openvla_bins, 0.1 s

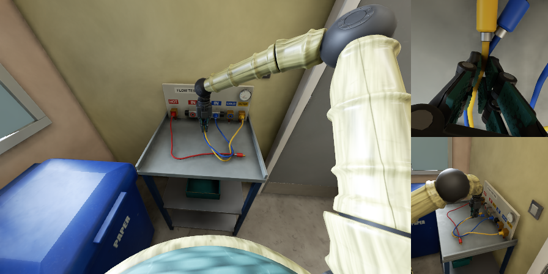R -7 -55 796, 1 77 64, 100 -6 6, 9. Base. Head -4 40. Camera 533, 0 -76 -65

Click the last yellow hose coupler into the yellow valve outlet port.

128 130 130 128 128 128 14 128 128 128 128 128
